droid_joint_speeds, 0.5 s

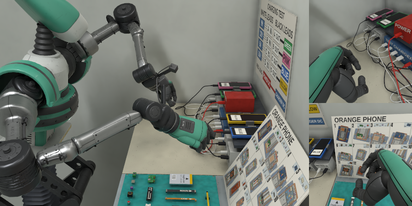R joints 55 73 -41 117 -105 50 -116, 539 -200 217, 11 64 -76, 98 -17 0, 7, tips 17 31 106, 18 63 107, 6 43 74, -10 40 66, -21 39 60. L joints 132 36 -128 126 -109 100 -8, 467 209 164, 41 7 -91, -12 -99 -12, 6, tips 18 -32 106, 18 -62 108, 7 -44 74, -10 -40 66, -21 -39 59. Torso joints 229. Base. Camera 503 -1185 714, -8 93 -36, 100 8 -2

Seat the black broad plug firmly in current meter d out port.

[0.01, 0.00, 0.00, 0.00, 0.00, 0.01, 0.01, 0.93, 0.000, 0.000, 0.000, 0.000, 0.000, 0.000, 0.000, 0.000, 0.000, 0.000, 0.000, 0.000, 0.000, 0.000, 0.000, 0.09, 0.30, -0.03, 0.08, -0.03, -0.02, -0.25, 0.94, 0.000, 0.000, 0.000, 0.000, 0.000, 0.000, 0.000, 0.000, 0.000, 0.000, 0.000, 0.000, 0.000, 0.000, 0.000, -0.002, 0.000, 0.000, 0.000]
